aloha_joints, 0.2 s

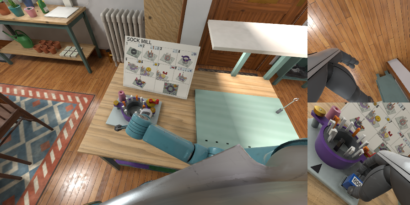R joints 14 4 -44 101 -27 -96 72, 407 -96 834, -1 -2 -100, 83 -55 1, 21, tips 17 28 124, 21 65 125, 4 64 125. L joints -44 15 -2 64 2 -54 1, -259 381 640, -95 20 -25, -27 -9 96, 96, tips 15 12 123, 21 -106 124, 4 -106 125. Torso joints 380. Base. Head -21 54. Camera 113 -26 1427, 55 -21 -81, -36 -93 0
[-0.765, 0.263, -0.040, 1.122, 0.040, -0.941, 0.013, 1.00, 0.015, 0.012, 0.123, 0.021, -0.106, 0.124, 0.004, -0.106, 0.125, 0.239, 0.074, -0.770, 1.762, -0.474, -1.679, 1.260, 0.22, 0.017, 0.028, 0.124, 0.021, 0.065, 0.125, 0.004, 0.064, 0.125, 0.380, 0.000, 0.000, 0.000, -0.364, 0.942]

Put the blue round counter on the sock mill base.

[-0.765, 0.263, -0.040, 1.121, 0.040, -0.941, 0.013, 1.00, 0.015, 0.012, 0.123, 0.021, -0.106, 0.124, 0.004, -0.106, 0.125, 0.236, 0.074, -0.770, 1.753, -0.475, -1.669, 1.265, 0.06, 0.018, 0.044, 0.120, 0.021, 0.056, 0.122, 0.004, 0.058, 0.123, 0.380, 0.000, 0.000, 0.000, -0.364, 0.942]
